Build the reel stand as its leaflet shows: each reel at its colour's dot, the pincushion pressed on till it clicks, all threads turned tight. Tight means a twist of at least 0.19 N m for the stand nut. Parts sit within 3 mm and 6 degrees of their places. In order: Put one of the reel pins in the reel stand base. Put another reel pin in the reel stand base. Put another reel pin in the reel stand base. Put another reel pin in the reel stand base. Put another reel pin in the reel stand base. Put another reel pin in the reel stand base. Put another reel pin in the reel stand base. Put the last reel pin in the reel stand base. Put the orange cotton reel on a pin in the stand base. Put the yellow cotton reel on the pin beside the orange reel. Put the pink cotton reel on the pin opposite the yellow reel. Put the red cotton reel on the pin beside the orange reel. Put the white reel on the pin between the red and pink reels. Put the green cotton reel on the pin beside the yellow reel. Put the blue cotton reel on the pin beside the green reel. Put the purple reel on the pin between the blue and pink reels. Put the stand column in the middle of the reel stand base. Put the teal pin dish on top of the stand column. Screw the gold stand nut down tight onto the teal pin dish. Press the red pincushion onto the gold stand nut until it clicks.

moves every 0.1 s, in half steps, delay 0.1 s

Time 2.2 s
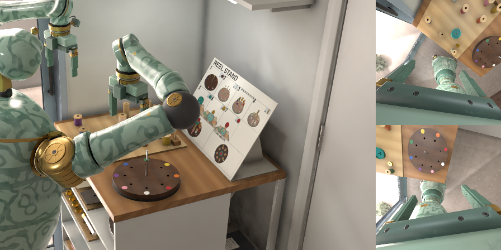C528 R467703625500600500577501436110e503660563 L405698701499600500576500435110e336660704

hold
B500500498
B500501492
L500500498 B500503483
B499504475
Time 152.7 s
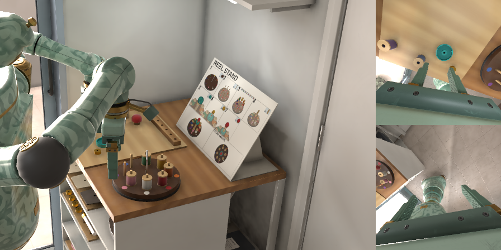C528 R466684538500600501504501400110e441642471 L428750708501600500560499420048e362674712

L447524540
L464526530
L484518515e489506496
L495508505e498508498
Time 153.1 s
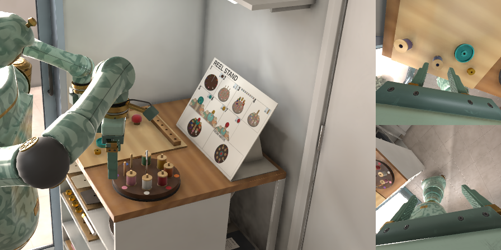C528 R466684538500600501504501400110e441642471 L418755715500600500560499420048e352673709

hold
L500500498
hold
hold
L500500500
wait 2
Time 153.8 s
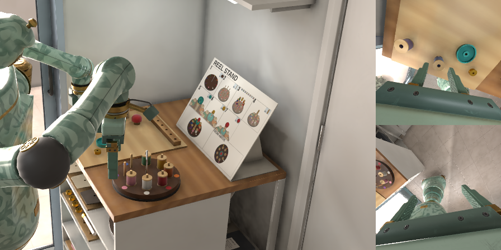C528 R466684538500600501504501400110e441642471 L418756716500600500560500420048e352674709

L500510500
L500520500
L500530498
L500534498
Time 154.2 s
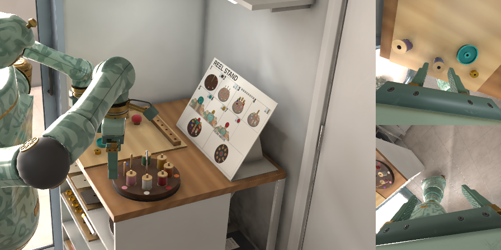C528 R466684538500600501504501400110e441642471 L419759716500600500560500420048e353674709

L500530498
L500520500
L500510500
hold
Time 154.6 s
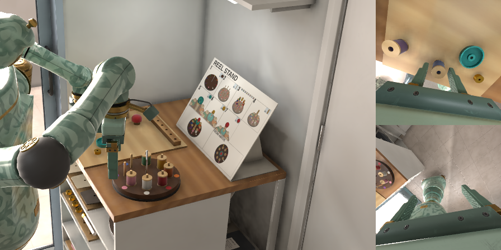C528 R466684538500600501504501400110e441642471 L418765715500600500560499420048e355675710

hold
L500498498500500502460
L500498498500500502460
L500500500500500500460
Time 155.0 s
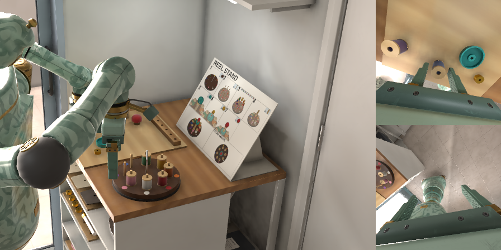C528 R466684538500600501504501400110e441642471 L419765715500600500560500420034e356675711

L500500500500500498490
L498498500502500500490
L500500500500500500490
L500500500500500500500
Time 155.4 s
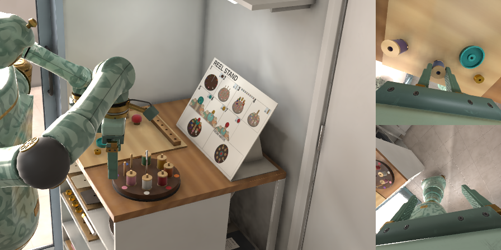C528 R466684538500600501504501400110e441642471 L418765715500600500560500420031e356675710

hold
hold
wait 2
L500484500e493506497
L503466495
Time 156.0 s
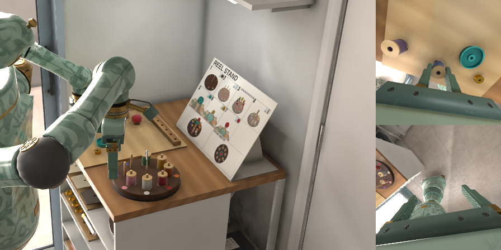C528 R466684538500600501504501400110e441642471 L419765715500600500560500420031e356675711

L514454484
L524450470500498500500
L543458451498494500500
L557470437498494500500
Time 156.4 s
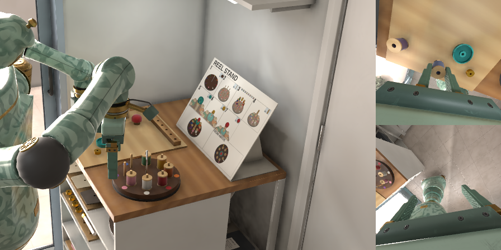C528 R466684538500600501504501400110e441642471 L421756712500600501560500420031e355674710

L566478427500494500500
L567478423500494500500
L567476421498492500500
L565478423498494500500
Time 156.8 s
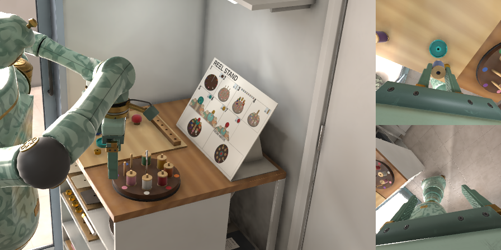C528 R466684538500600500504500400110e441642471 L435750698500600501564500423031e368674714

L567478425500494500500
L567476425500494500500
L567476423500492498500
L565478425500492498500
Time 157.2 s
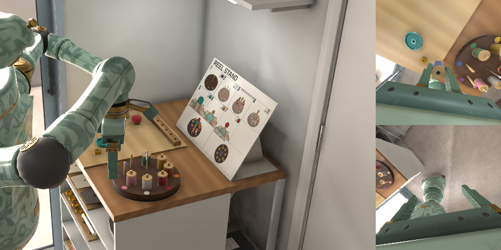C528 R466684538500600500504500400110e441642471 L449746682499600501568501427031e387678715

L560484430500494500500e592504482
L553492439498494500500e580498480
L538506456
L524518472500496498500
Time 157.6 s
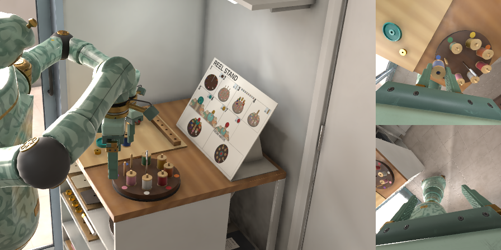C528 R466684538500600500504500400110e441642471 L462743667499600500572501430031e407679712

L510516486
L502508498
L498504500
hold
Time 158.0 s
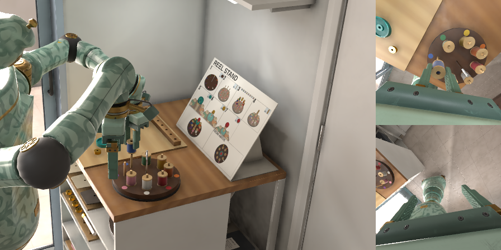C528 R466684538500600501504501400110e441642471 L465746664500600500573500431031e412680710

hold
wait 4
L500504500
L500512500500500502500
L500514500
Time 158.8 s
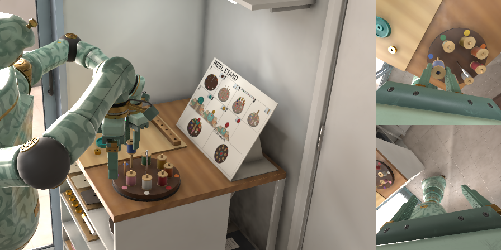C528 R466684538500600501504501400110e441642471 L465747664500600500573500432031e412681710

L500514500
hold
L498502500
hold
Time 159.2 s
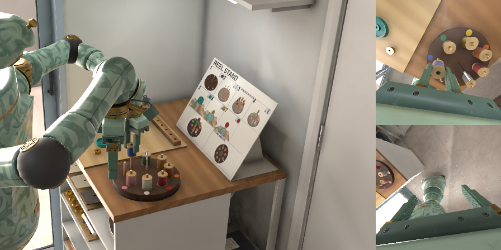C528 R466684538500600501504501400110e441642471 L465749664499600500573501431031e412681710

hold
L500514500
L500532500
L500546500
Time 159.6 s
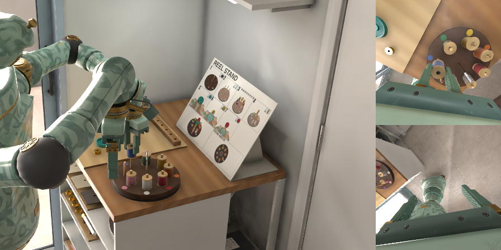C528 R466684538500600501504501400110e441642471 L465751664499600500573501431031e412682710

L500548500
L498538500
L498524500
hold
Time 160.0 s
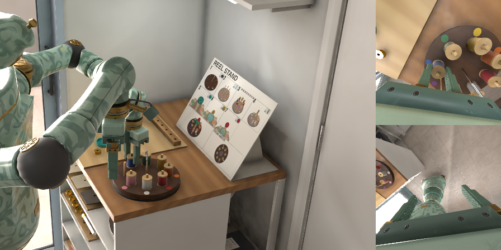C528 R466684538500600501504501400110e441642471 L465760664499600500573501431031e414685709

L500502500500500500510
L500500500500500500509
hold
hold
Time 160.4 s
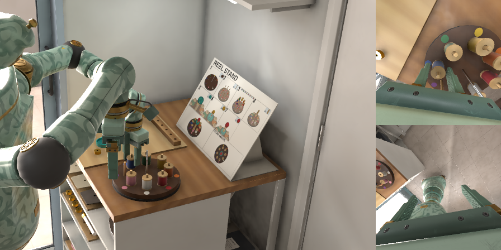C528 R466684538500600501504501400110e441642471 L465761664499600500573501431040e414686709

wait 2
L498484500
L498464500
L498438500
L497422505
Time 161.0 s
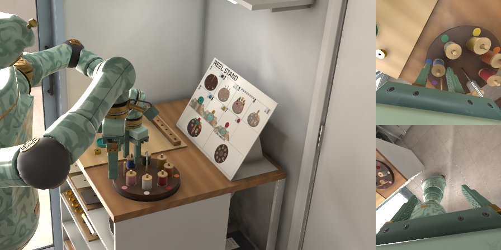C528 R466684538500600501504501400110e441642471 L465758664499600500573501431040e413685709

L487424518
L475436534500498500508
L460464555500492500500
L448486571500486502500
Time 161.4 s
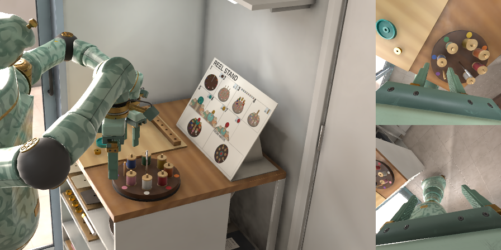C528 R466684538500600501504501400110e441642471 L462741669500600500574500432048e403679713

L439504580500476502500
L438512582500468500500
L440514584500466500500
L438514584500464500500
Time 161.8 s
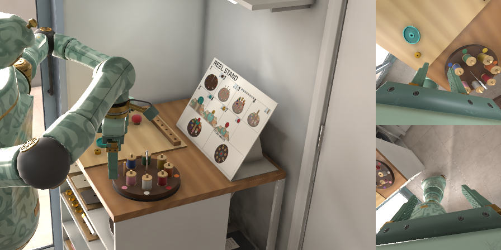C528 R466684538500600501504501400110e441642471 L451742683500600500583500445048e387677715

L438514584500464500500
L438514584502464502500e424496491
L438514584500466502500
L440514584500466500500
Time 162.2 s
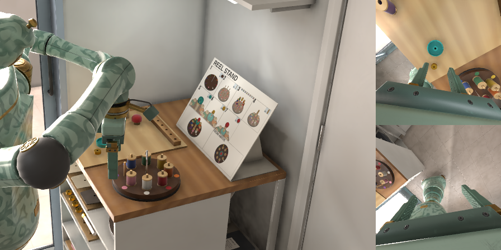C528 R466684538500600501504501400110e441642471 L438745701500600500595500468048e369675714

L438516584500464500500
L440514582502464500500
L438514582502464500500e453500483
L438514582502464500500e461502484
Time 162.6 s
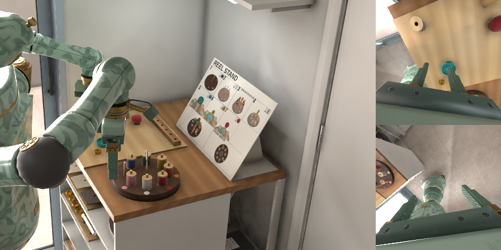C528 R466684538500600501504501400110e441642471 L425748718500600500600500494048e357674711

L443516577500466500500e472504488
L450518570500466500500e483504493
L463520552500472500500e489504496
L473522534502480500500
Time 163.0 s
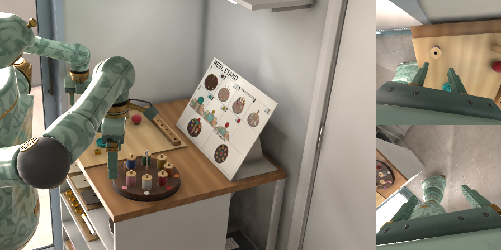C528 R466684538500600501504501400110e441642471 L412753736500600499597500522048e350675708

L488516516502490500500
L497510505
hold
hold
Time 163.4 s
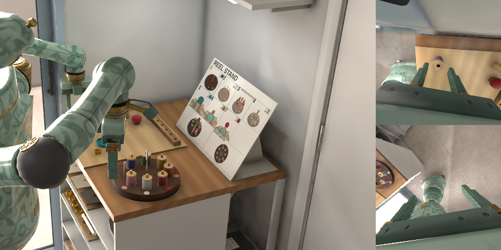C528 R466684538500600501504501400110e441642471 L410756739500600500596500529048e350675708

L500500498
hold
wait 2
L500508500
L498520500
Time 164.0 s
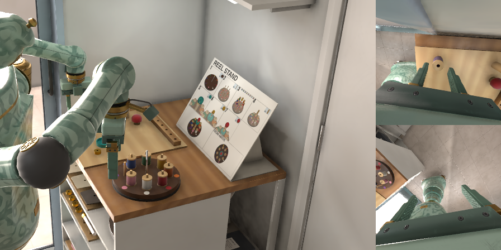C528 R466684538500600501504501400110e441642471 L410756739500600500596500529048e350675708

L500530500
L500534498
L500530498
L500520500
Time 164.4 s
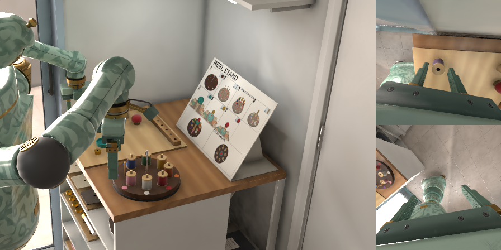C528 R466684538500600501504501400110e441642471 L410762739500600500596500529048e352676709

L500510500
hold
hold
L500498498500500500460
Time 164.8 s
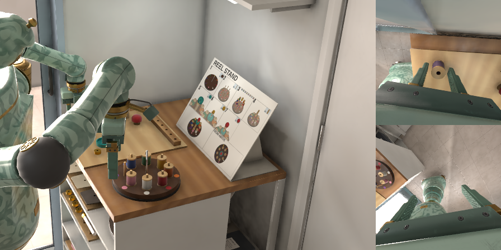C528 R466684538500600501504501400110e441642471 L410765739500600500596500529048e353677710

L500498500500500500460
L500500500500500500469
L500500500
hold
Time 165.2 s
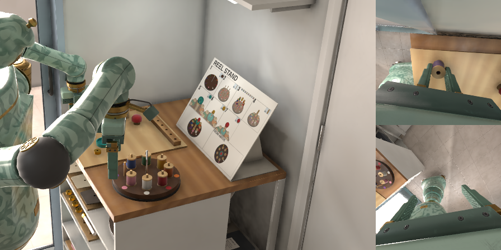C528 R466684538500600501504501400110e441642471 L410765739500600500596500529030e353677710

hold
L500482498e493502497
L503464493e483498493
L511454478500504500500
L524452458500510500500
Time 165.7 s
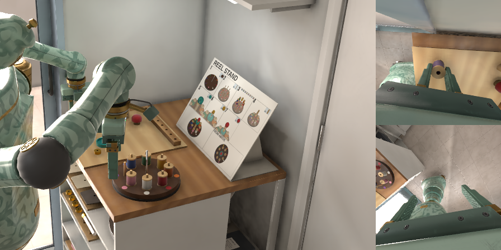C528 R466684538500600501504501400110e441642471 L410760738500600500596500528030e351677709

L538464431500518502500
L550476414498524502500e513496506
L554482405498526500500e526502510
L554482403498526500500e534502513
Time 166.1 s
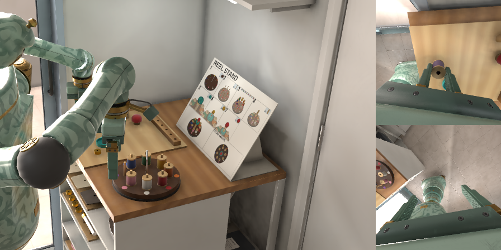C528 R466684538500600500504500400110e441642471 L419753723500600501599500514030e352674709

L554484405498526500500e541498516
L554484405498528500500e549504517
L556484402500526500500
L556482402500526500500
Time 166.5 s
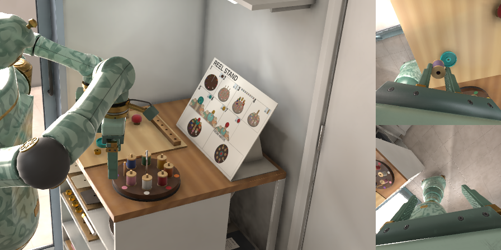C528 R466684538500600500504500400110e441642471 L431749703500600500600500495030e361675712

L556482402498526500500
L554482403498526498500
L554484403500526498500
L554484403500526500500
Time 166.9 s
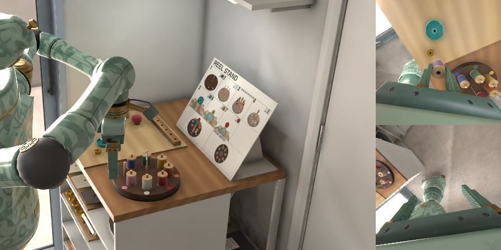C528 R466684538500600500504500400110e441642471 L443746683500600501597500476030e378676715

L554482403498526500500e610512489
L554482405498526500500e614504479
L551488411500526500500
L546496418500526498500
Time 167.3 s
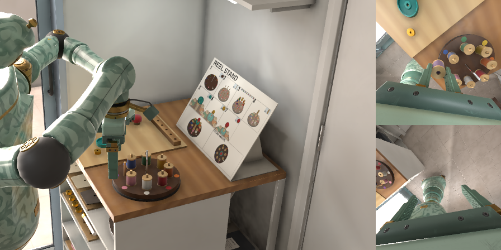C528 R466684538500600500504500400110e441642471 L454743663499600500591501458030e401679713

L533508438500522498500
L520518460498514498500
L509516482498508500500
L501508496
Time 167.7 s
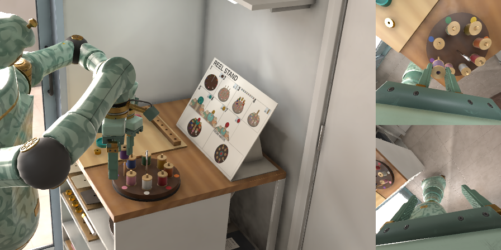C528 R466684538500600500504500400110e441642471 L461745651500600500584500446030e417681708

L500504500
hold
hold
L498500500
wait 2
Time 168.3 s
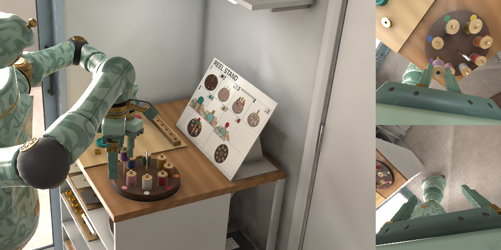C528 R466684538500600501504501400110e441642471 L461746651500600500583500445030e417681707

hold
L500506500
L500512500
L498514500
L498512500
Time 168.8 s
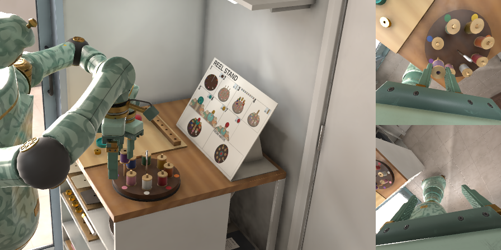C528 R466684538500600501504501400110e441642471 L461748651499600500584500445030e418682707

L500508500
hold
hold
hold
L498514500
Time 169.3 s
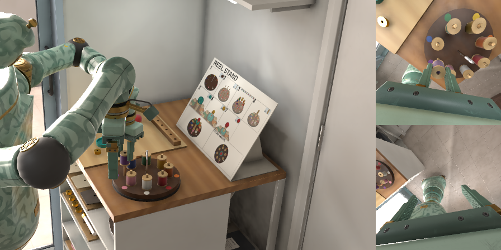C528 R466684538500600501504501400110e441642471 L461749651500600500584500445030e418683707

L498532500
L500546500
L500550500
L500538500
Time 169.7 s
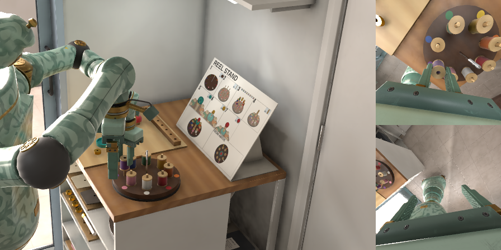C528 R466684538500600501504501400110e441642471 L461755651499600500583501445030e418685707

L498522500
L498508500
L500502500500500500510
hold
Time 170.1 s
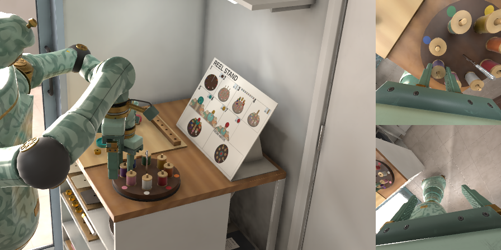C528 R466684538500600501504501400110e441642471 L461761651500600500583500445030e418688706

hold
hold
L498498500
hold
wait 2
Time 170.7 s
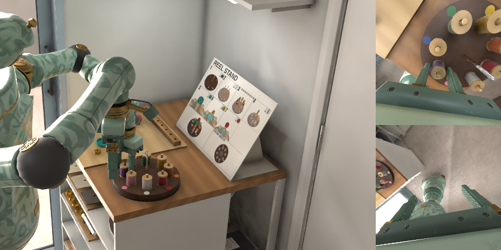C528 R466684538500600501504501400110e441642471 L461761651499600500583500445040e418688706

L500482500
L498462500
L498436502
L499418506
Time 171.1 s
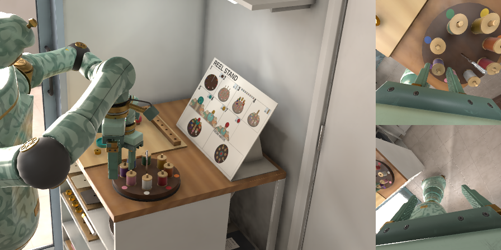C528 R466684538500600501504501400110e441642471 L461754651500600500583500445040e417685707

L498416525
L497428545
L495456572500494500500
L494480592500490500500
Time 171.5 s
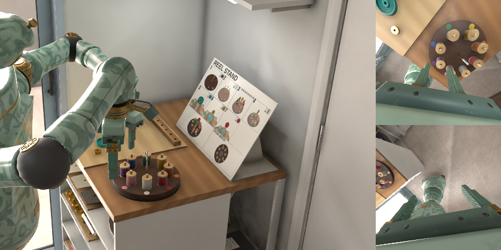C528 R466684538500600501504501400110e441642471 L461740658500600500584500445040e413680710

L491498602500484502500
L492506604500478502500
L492508606502476500500
L492508606502476500500
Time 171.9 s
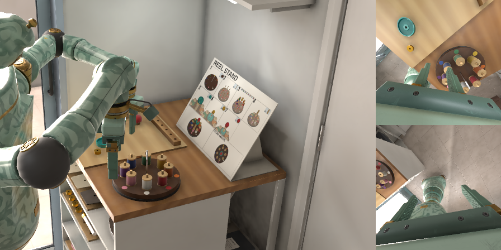C528 R466684538500600501504501400110e441642471 L459740680499600499590500457040e398678714

L492508606502476500500
L492510606502476500500
L492508604500476500500
L492508606500478500500
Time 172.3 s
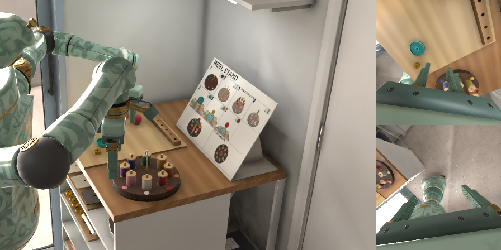C528 R466684538500600501504501400110e441642471 L457742702499600500596500473040e388677715

L494508606502478498500
L494508606502476498500
L492508604502476500500
L492510604502476500500
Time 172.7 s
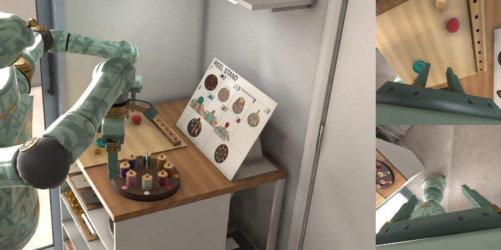C528 R466684538500600501504501400110e441642471 L456744725500600499600500490040e385677715

L494510606502476500500
L494510604502476500500
L495510598502476500500
L495514588502478500500
